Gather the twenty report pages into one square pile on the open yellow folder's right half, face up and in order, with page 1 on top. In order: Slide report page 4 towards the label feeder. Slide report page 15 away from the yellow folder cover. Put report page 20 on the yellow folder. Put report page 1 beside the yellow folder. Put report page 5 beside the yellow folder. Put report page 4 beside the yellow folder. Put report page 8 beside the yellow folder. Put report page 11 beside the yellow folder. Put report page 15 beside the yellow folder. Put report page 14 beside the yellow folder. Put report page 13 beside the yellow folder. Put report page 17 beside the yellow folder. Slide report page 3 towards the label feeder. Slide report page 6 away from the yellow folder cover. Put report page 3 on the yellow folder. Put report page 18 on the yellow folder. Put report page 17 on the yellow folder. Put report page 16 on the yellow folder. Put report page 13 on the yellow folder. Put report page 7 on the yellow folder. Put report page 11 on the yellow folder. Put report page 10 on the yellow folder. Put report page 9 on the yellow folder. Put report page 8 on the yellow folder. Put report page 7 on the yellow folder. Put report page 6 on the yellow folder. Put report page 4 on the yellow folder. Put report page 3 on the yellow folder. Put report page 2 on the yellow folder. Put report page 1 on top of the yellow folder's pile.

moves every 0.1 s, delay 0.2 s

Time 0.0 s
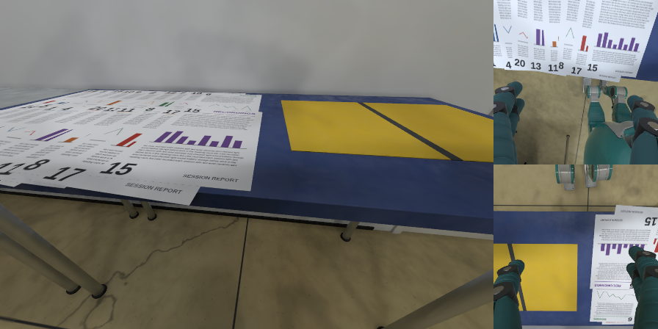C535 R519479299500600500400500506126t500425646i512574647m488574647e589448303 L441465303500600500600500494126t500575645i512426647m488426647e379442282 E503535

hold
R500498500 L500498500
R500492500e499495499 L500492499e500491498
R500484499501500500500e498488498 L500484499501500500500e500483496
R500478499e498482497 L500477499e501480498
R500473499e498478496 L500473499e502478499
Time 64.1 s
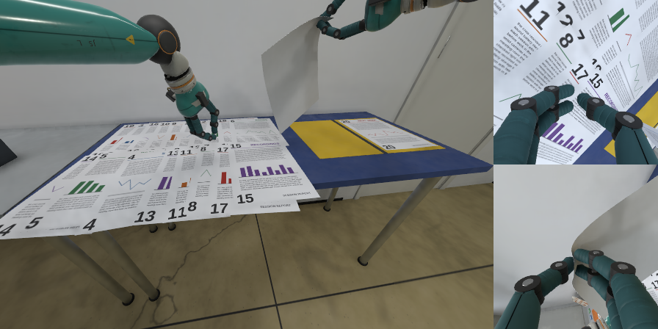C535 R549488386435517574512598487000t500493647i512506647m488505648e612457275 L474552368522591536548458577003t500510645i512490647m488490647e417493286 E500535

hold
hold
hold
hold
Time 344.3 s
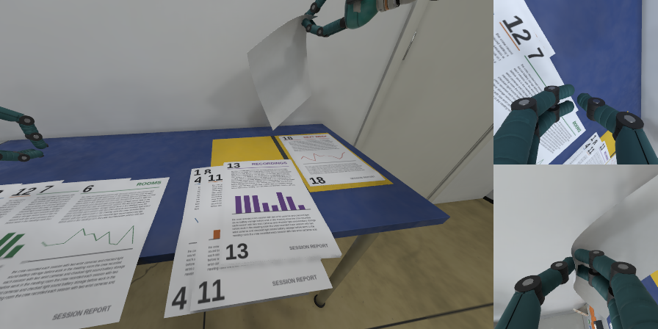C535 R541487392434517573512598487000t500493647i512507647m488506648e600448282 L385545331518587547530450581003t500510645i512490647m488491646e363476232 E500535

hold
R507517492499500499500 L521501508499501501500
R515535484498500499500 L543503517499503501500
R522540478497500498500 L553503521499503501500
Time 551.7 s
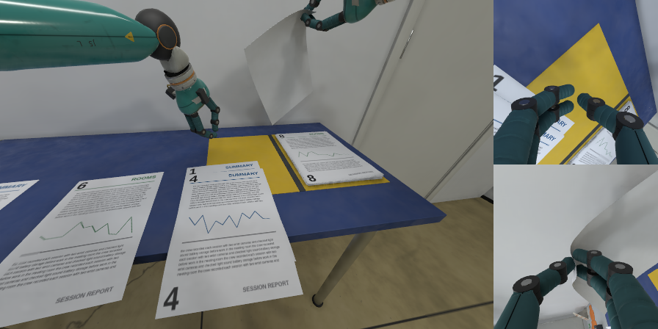C535 R540484393435518574512598487000t500491647i512505648m488505648e607468281 L474551367522591536548458577003t500511645i512490647m488490647e416496286 E500535

hold
hold
hold
hold
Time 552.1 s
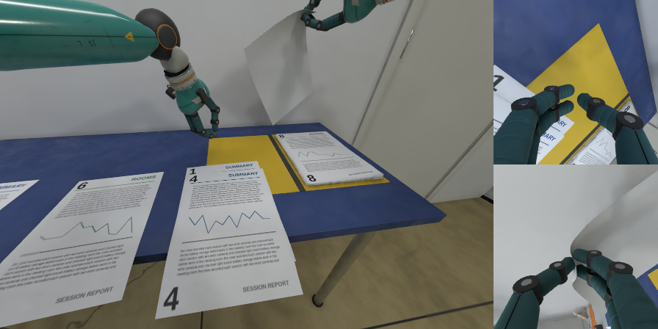C535 R540484393435518574512598487000t500491647i512505648m488505648e607468281 L474551367523591536548458577003t500511645i512490647m488490647e416496286 E500535

R500502498
R500506495
R502513493
R506520491
R512527485498500499500
R519531479496500497500
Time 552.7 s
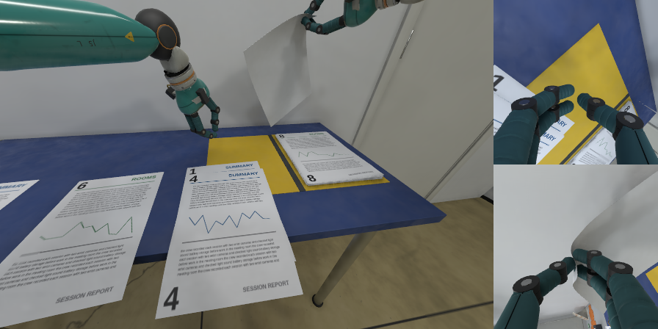C535 R540487391435518574512598487000t500491647i512505648m488505648e609470280 L474551367523591536548458577003t500511645i512490647m488490647e416496286 E500535

R524532474495500496500
R526532470495500495500
R528532469494500495500
R528532470494499495500
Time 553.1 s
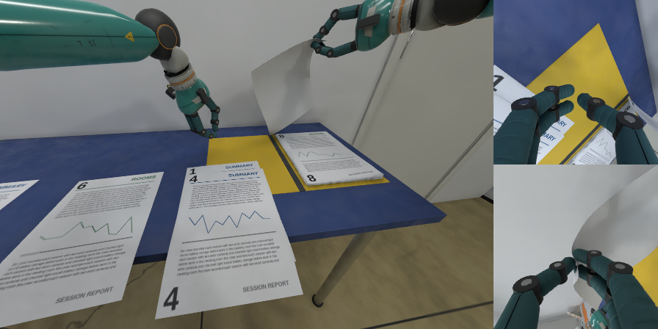C535 R548500382436524573515597482000t500491647i512505648m488505648e617474272 L474551367523591536548458577003t500511645i512490647m488490647e416496286 E500535

R528533470494499495500
R527533471494500495500
R527534472494500494500
R526535473494499494500
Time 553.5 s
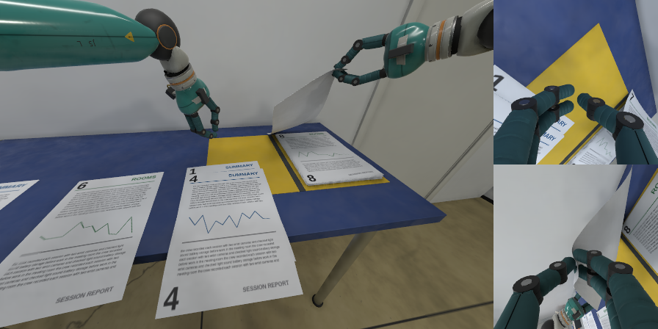C535 R560515369438535571523594474000t500491647i512505648m488505648e626474262 L474551367523591536548458577003t500511645i512490647m488490647e416496286 E500535

R524538474493500495500
R523540476493500495500
R522541479493500494500
R520542481493500493500
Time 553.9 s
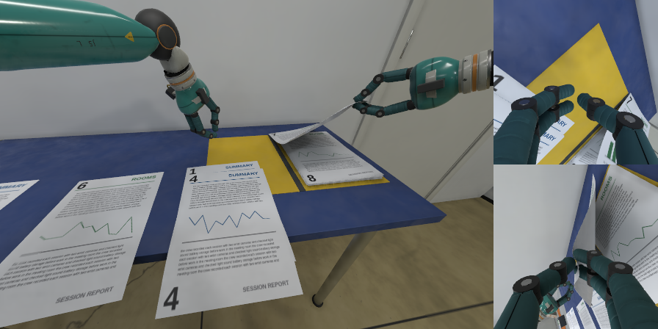C535 R572531356442546567530589465000t500491647i512505648m488505648e631474253 L474551367523591536548458577003t500511645i512490647m488490647e416496286 E500535

R518543483493500493500
R515540486493500494500
R512537489493500495500
R510531491494500495500
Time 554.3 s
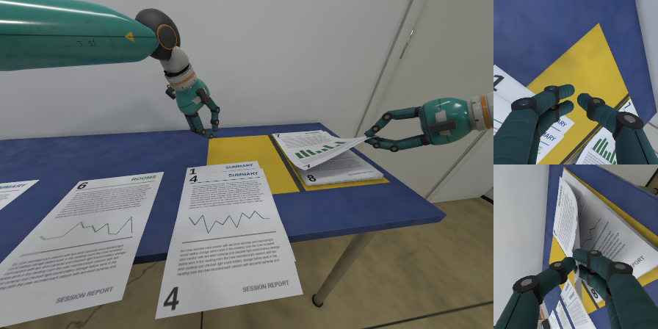C535 R581550348447558561539581456000t500491647i512505648m488505648e633478250 L474551367523591536548458577003t500511645i512490647m488490647e416496286 E500535

R506518495496500496500e497499506
R502505499e498496504
Re499497502
hold
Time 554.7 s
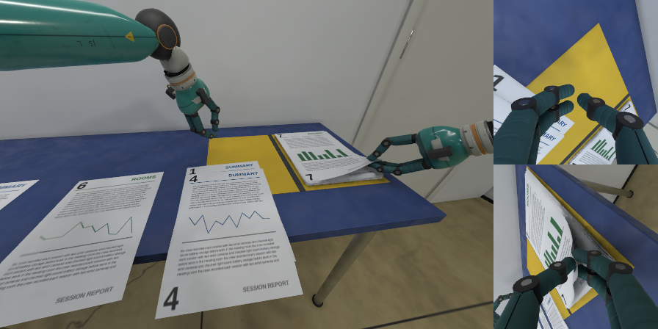C535 R585563343451567556544574450000t500491647i512504648m488505648e631480252 L474551367522591536548458577003t500511645i512490647m488490647e416496286 E500535

hold
hold
R501501499
R502502497
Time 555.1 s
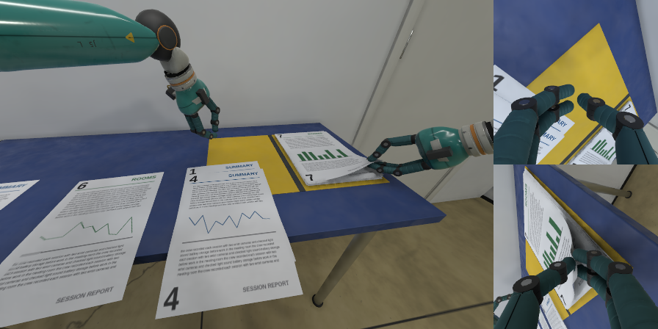C535 R585563344451567556544574449000t500491647i512504648m488505648e631479253 L474551367523591536548458577003t500511645i512490647m488490647e417496286 E500535

R502502498t500503498i500498499m500498498
Rt500497499i500505499m500505499
Rt500494499i500509499m500509499
Rt500493499i500510499m500510499
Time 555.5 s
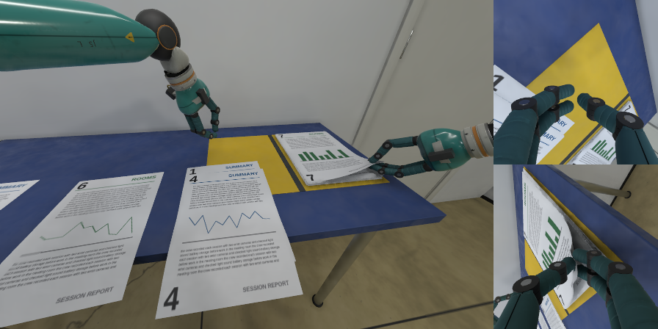C535 R586564343451567556544574449000t500491647i512505648m488505648e631480252 L474551367523591536548458577003t500511645i512490647m488490647e416496286 E500535

Rm500507500
Rt500498500m500503500
Ri500501500
R502500498
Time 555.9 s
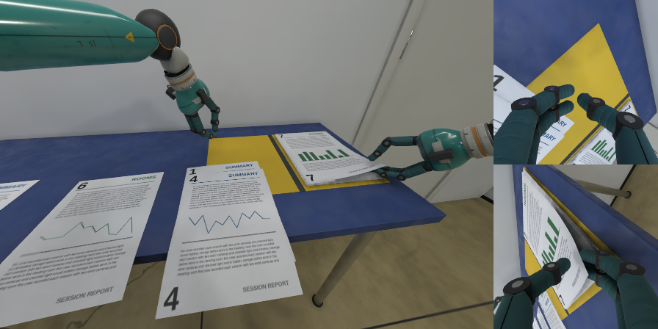C535 R586564343451567556544574449013t500484645i512514646m488514647e631480252 L474551367523591536548458577003t500511645i512490647m488490647e416496286 E500535

R511498486
R522496474501500501500t500498500i500502500m500503500
R526489470503499503500
R524482472505498505500t500498500m500502500
R522476475507498506500
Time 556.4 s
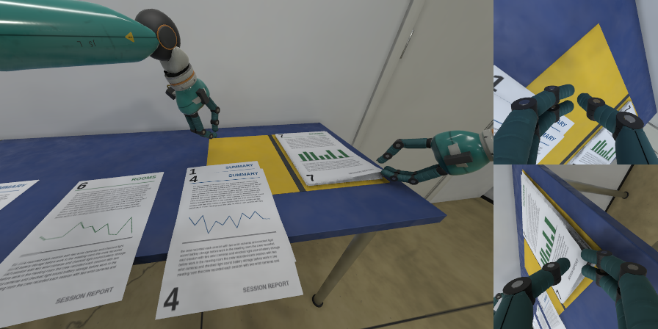C535 R591563337451567556544575450014t500484646i512515646m488515647e635479245 L474551367523591536548458577003t500511645i512490647m488490647e417496286 E500535

R519474478508498507500
R511483487
R503494496502499502500
R500499501
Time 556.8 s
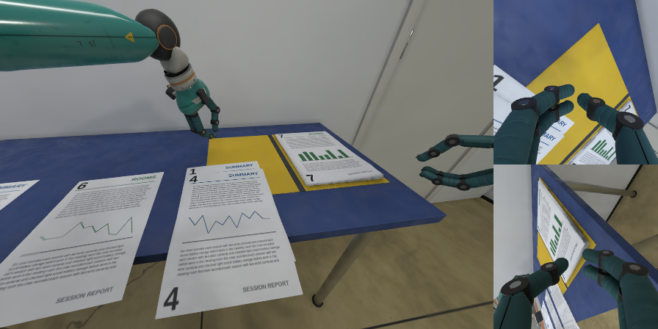C535 R601553326444556561538583458018t500482646i512516646m488517647e640477228 L474551367523591536548458577003t500511645i512490647m488490647e416496286 E500535

R500501501
hold
B496503498
B490508494
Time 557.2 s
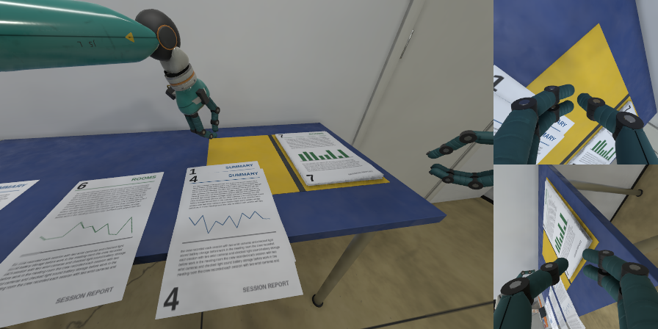C535 R602551325443554562537584460018t500482646i512516646m488517647e640477227 L474551367523591536548458577003t500511645i512490647m488490647e416496286 E500535

B484514490
B477519486
B471524482
B467529480
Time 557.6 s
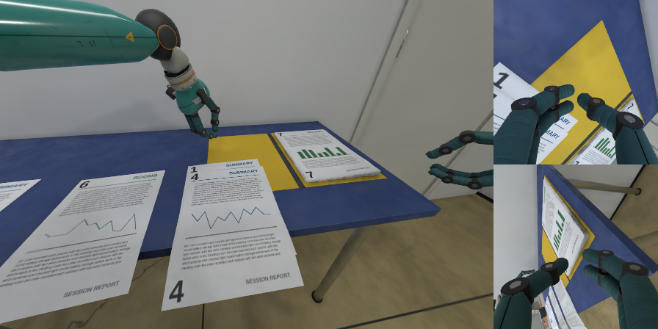C535 R601551325443554561537584460018t500482646i512516646m488517647e640477227 L474551367522591536548458577003t500511645i512490647m488490647e416496286 E500535

B463532477
B460534475
B459535475
B459536474
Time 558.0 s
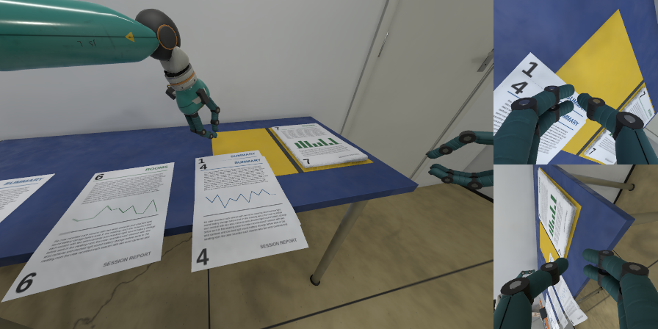C535 R601551325443554561537584460018t500482646i512516646m488517647e640477227 L474551367522591536548458577003t500511645i512490647m488490647e416496286 E500535

B459536474
B461534475
B463532477
B466529479
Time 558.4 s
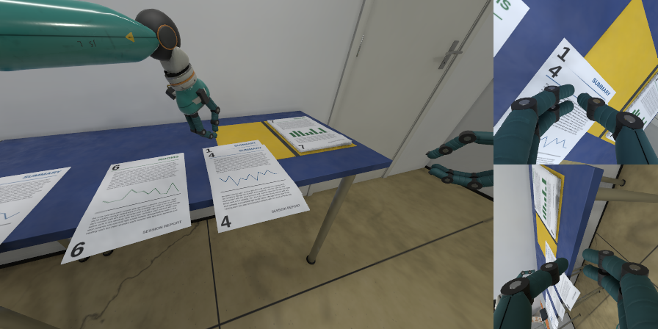C535 R602551325443554562537584460018t500482646i512516646m488517647e640478227 L474551367522591536548458577003t500511645i512490647m488490647e417496286 E500535

B471525482
B477520485
B482515489
B488510493
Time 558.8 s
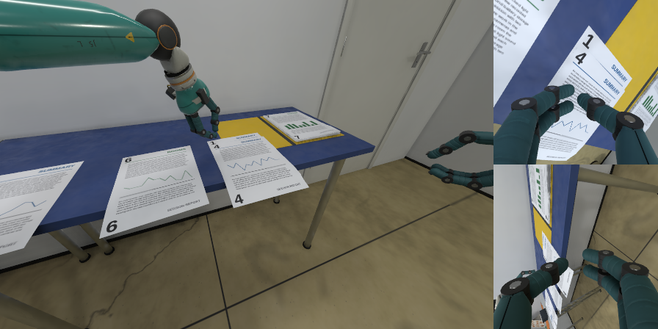C535 R602551325443554562537584460018t500482646i512516646m488517647e641478227 L474550367523590536548457577003t500511645i512490647m488490647e417496287 E500535

hold
hold
hold
hold
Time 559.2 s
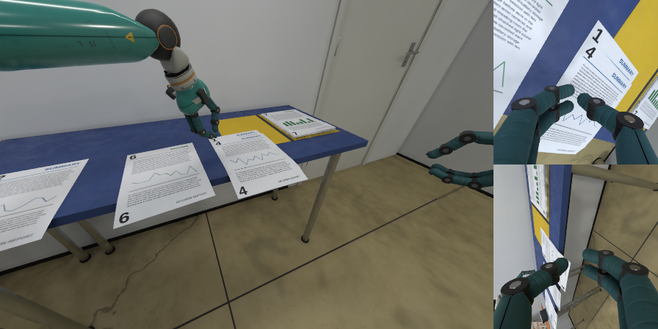C535 R602551325443554562537584460018t500482646i512516646m488517647e641478227 L474550367523590536548457577003t500511645i512490647m488490647e417496287 E500535

hold
hold
hold
hold
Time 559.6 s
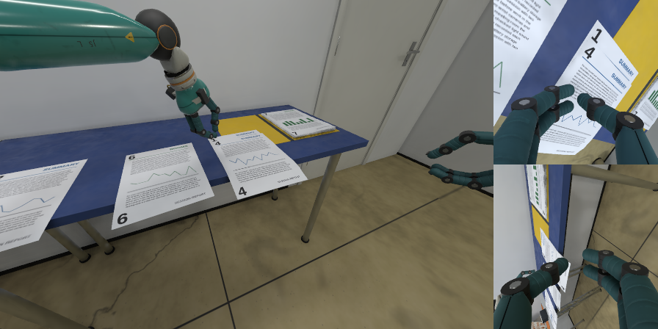C535 R602551325443554562537584460018t500482646i512516646m488517647e640477227 L474551367523591536548458577003t500511645i512490647m488490647e417496286 E500535

R479505496501498501500 L479498492501499500500
R457509492502496503500 L457497483501497499500
R449510490503496503500 L448497479501496499500
R450510491503496503500 L450497480501497499500
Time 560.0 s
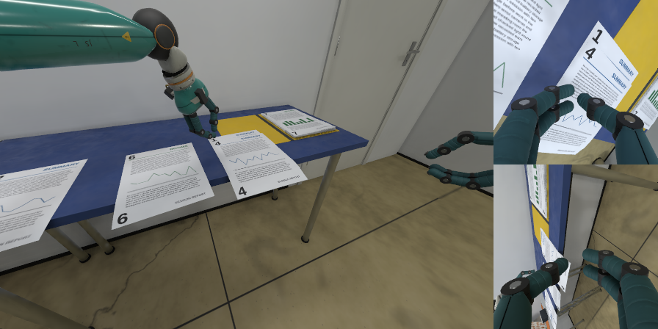C535 R598552324442553561537584461018t500482646i512516646m488517647e640478227 L471550366522590537548457577003t500511645i512490647m488490647e413496285 E500535

R452511491502496504500 L451497481501497499500
R451512491503495504500 L451497480501497499500
R451511491503495503500 L451496480500497500500
R450511490502496503500 L451496481500497500500
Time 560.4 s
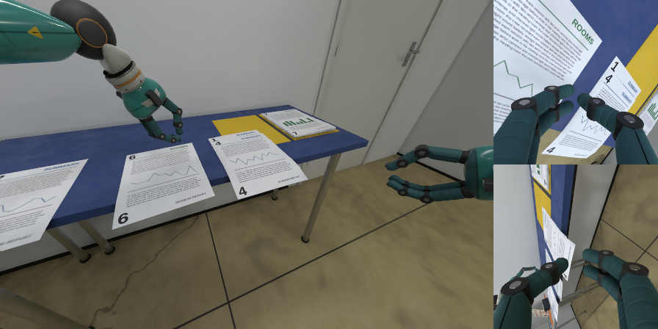C535 R576556320435548559534588467018t500482646i512516646m488517647e639488227 L448549357521589540543455578003t500511645i512490647m488490647e392495273 E500535

R451511491502496503500 L451497481501497499500
R451511491503496504500 L451498480501497499500
R451510491503496504500 L451497481501497499500
R450511490502495503500 L451497481501497499500
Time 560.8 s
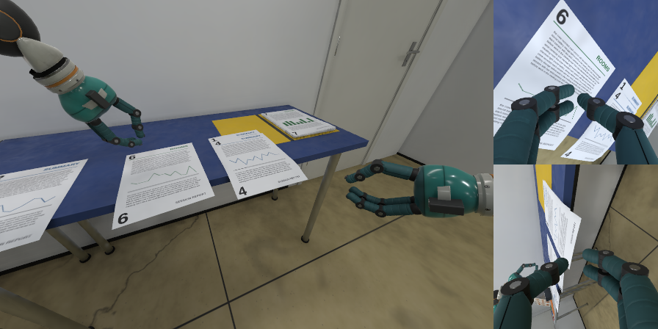C535 R553561316429542557532591473018t500482646i512516646m488517647e634499231 L427547348520588542539453580003t500511645i512490647m488490647e378491259 E500535

R451510491502495503500 L451497481501497500500
R452511491503496503500 L451497481501497500500
R451511491503496503500 L451497480501496499500
R451511491502496503500 L455497482501497499500
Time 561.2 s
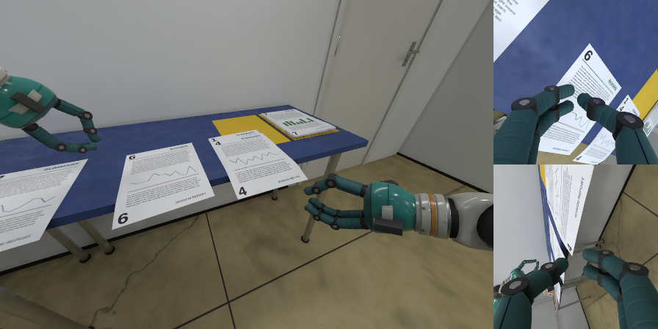C535 R531565312423536553529593478018t500482646i512516646m488517647e626512235 L405546339519587545534452580003t500511645i512490647m488490647e367483244 E500535

R450511492502496503500 L471498489
R452510494502496503500 L490499497500499500500
R455509500502497503500
R457506508502498502500
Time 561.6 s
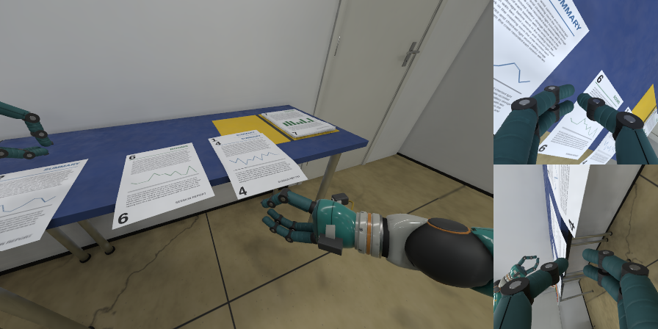C535 R509570308418530550525596484018t500482646i512516646m488517647e614525239 L387544332518587547531450581003t500511645i512490647m488490647e363475234 E500535

R460504516
R464502523
R470501526
R476500526
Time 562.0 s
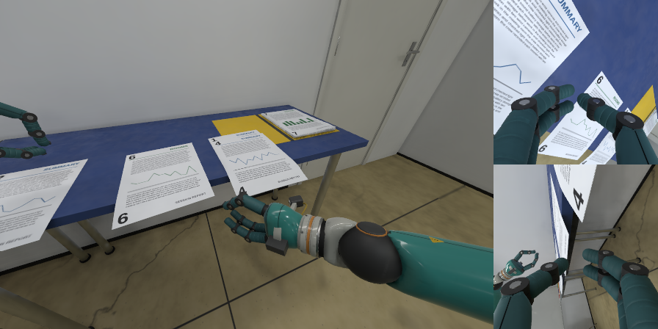C535 R490573311416526547522597488018t500482646i512516646m488517647e599533245 L386544332517587547530450581003t500511645i512490647m488490647e363475234 E500535

R482500526
R486500524
R492500514
hold
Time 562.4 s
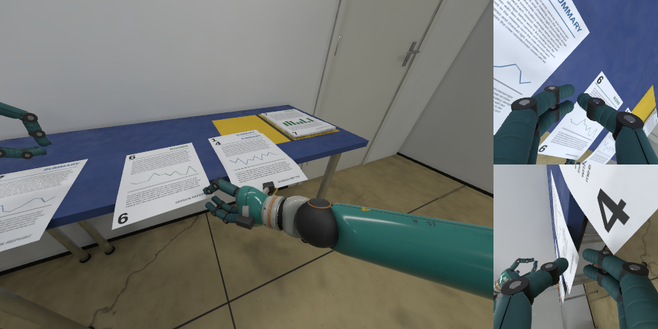C535 R478573322416526547523597488018t500482646i512516646m488517647e587533256 L386544332517587547530450581003t500511645i512490647m488490647e363475234 E500535

hold
hold
hold
hold
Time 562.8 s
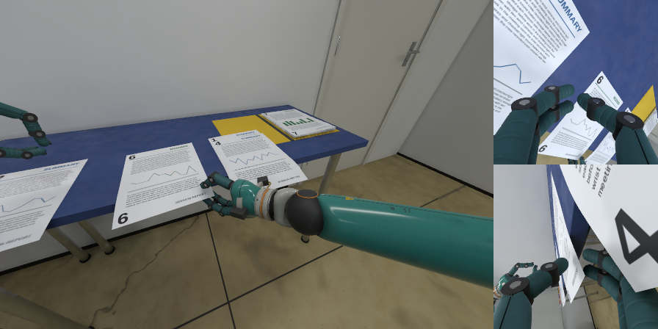C535 R476573326416526547523597487018t500482646i512516646m488517647e584532258 L386544332517587547530450581003t500511645i512490647m488490647e363475234 E500535

Rt500506500i500496500m500495500
hold
Ri500496500m500495500
Rt500506500i500495500m500494500
Rt500505500m500495500
Rt500505500i500495500m500494500
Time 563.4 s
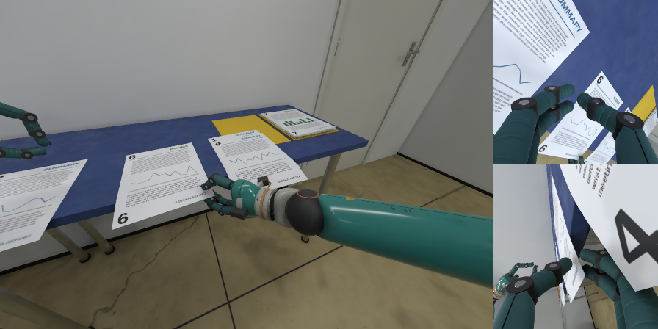C535 R476573326416526547523597487009t500487646i512513646m488513647e584532258 L386544332517587547530450581003t500511645i512490647m488490647e363475234 E500535

Rt500505500i500495500m500494500
Rt500506500i500495500m500494500
Rt500506499i500495500m500493499
Rt500503499i500494500
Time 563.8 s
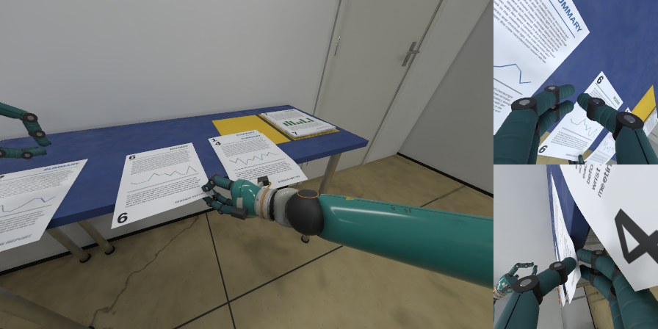C535 R476573326416526547523597487000t500492646i512508647m488507647e584532258 L386544332517587547530450581003t500511645i512490647m488490647e363475234 E500535

Ri500493499m500496498
Rt500507497i500496498m500494497
R497490500499500499500t500509497
R492473498497500495500e512467534
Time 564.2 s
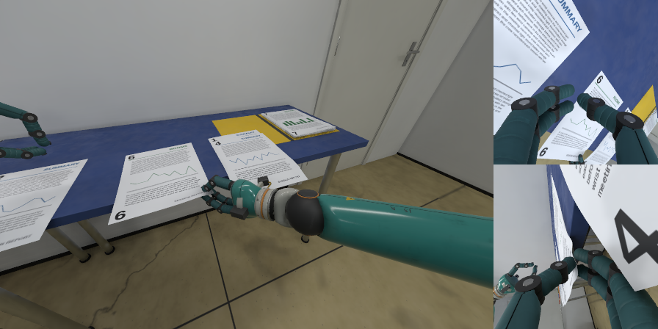C535 R476573326416526547523597487000t500492647i512505648m488506648e584532258 L386544332517587547530450581003t500511645i512490647m488490647e363475234 E500535

R489460499496500493500i500496498e511448549
R487455502496500493500
R485452507497500495500
R483450509
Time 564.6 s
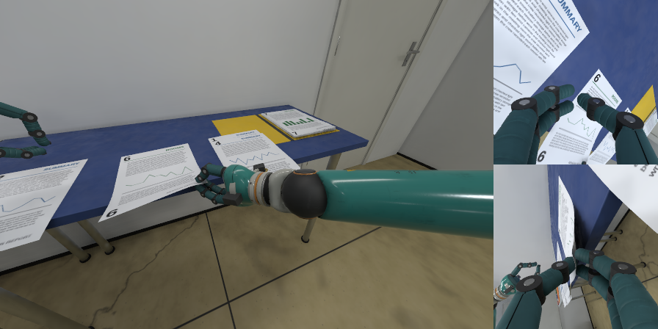C535 R473563325418533546529595484000t500493647i512507648m488506648e587519271 L386544332517587547530450581003t500511645i512490647m488490647e363475234 E500535

R482450510
R482450511500499501500
R481449512501499503500
R482451513502500504500
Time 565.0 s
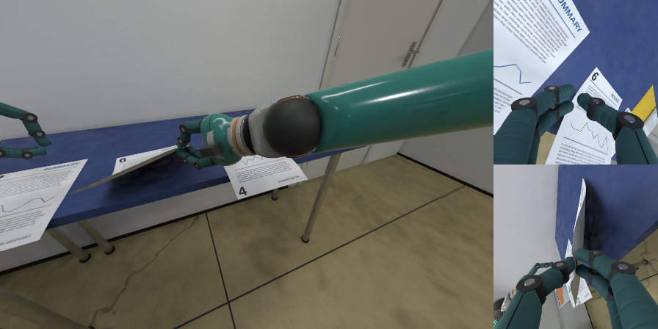C535 R467541329419538546533593482000t500494647i512507648m488506648e584496286 L386544332517587547530450581003t500511645i512490647m488490647e363475234 E500535

R483452514503500504500
R483452516503500505500
R486452518503500506500
R492453520503501506500
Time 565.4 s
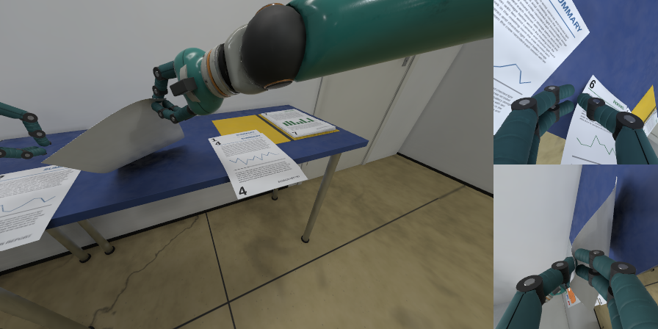C535 R459519334417532546528595484000t500494647i512507648m488506648e578482292 L386544332517587547530450581003t500511645i512490647m488490647e363475234 E500535

R502455521503503505500
R513458524503504505500e509483499
R523463526503505504500e515485497
R529468526502505503500e518485496
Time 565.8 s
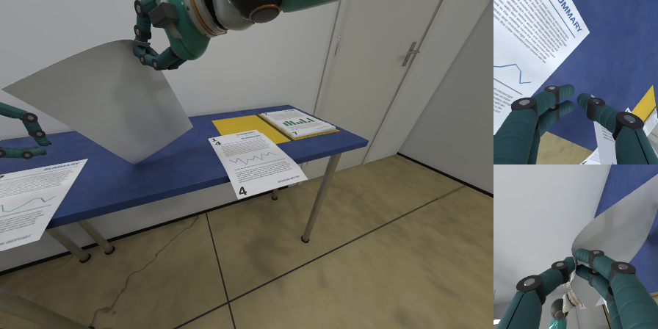C535 R455498343416524549520597488000t500494647i512507648m488506648e576472294 L387544332517587547530450581003t500511645i512490647m488490647e363475234 E500535

R535477525501505502500
R541488524501505501500
R545497524501505501500
R548500524500504501500
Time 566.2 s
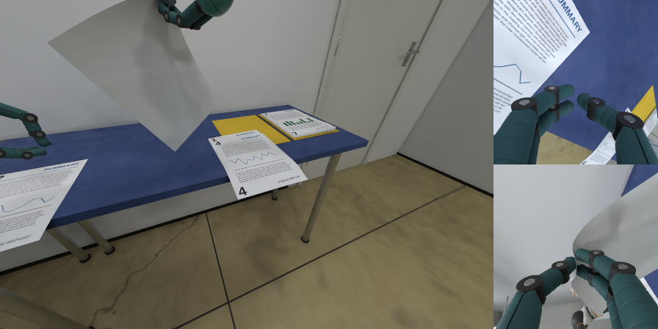C535 R468485355419518556515598490000t500494647i512507648m488506648e584465292 L386544332517587547530450581003t500511645i512490647m488490647e363475234 E500535

R548500524500504500500
R548501524500505500500 L500500500
R548502524500505500500
R548501524500504500500
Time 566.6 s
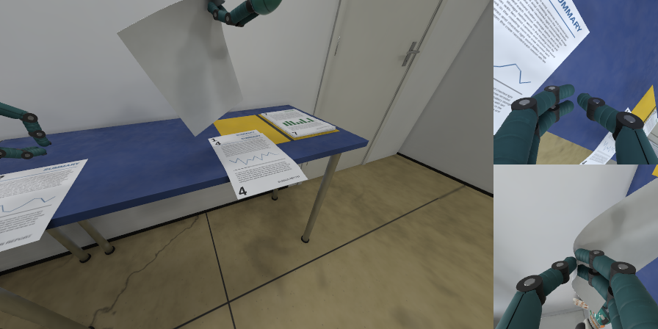C535 R488483366423517561513599489000t500494647i512507648m488506648e595463288 L386544332517587547530450581003t500511645i512490647m488490647e363475234 E500535

R548500524500504500500
R549500524500505500500
R548500524500505500500
R548501524500505500500
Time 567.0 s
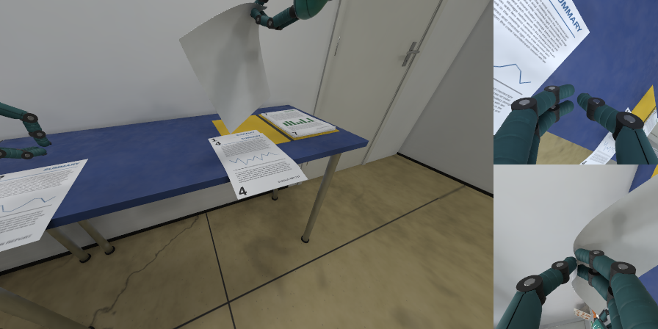C535 R510484377427517567513599488000t500494647i512507648m488506648e603462283 L386544332517587547530450581003t500511645i512490647m488490647e363475234 E500535

R548501524500505500500
R548500523500505500500
R537500518
R517500508
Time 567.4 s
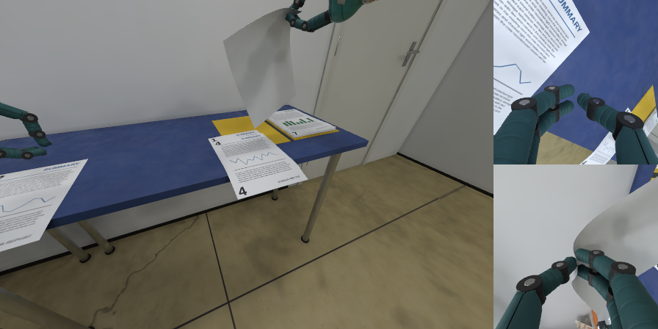C535 R531484388432517572512599487000t500494647i512507648m488506648e607461281 L386544332517587547530450581003t500511645i512490647m488490647e363475234 E500535

R502500502500501500500
hold
hold
hold
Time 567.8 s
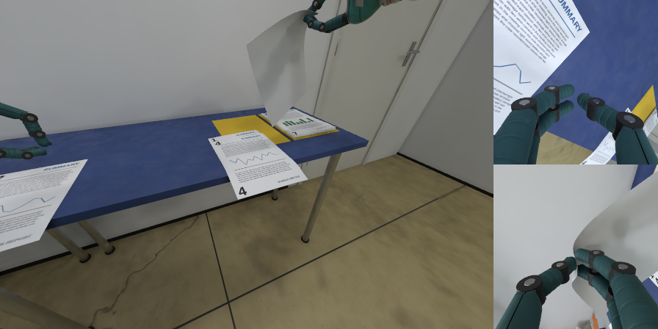C535 R541484392435517574511598487000t500494647i512507648m488506648e607461281 L386544332517587547530450581003t500511645i512490647m488490647e363475234 E500535

B501499501
B505496503
B512491507
B520485512
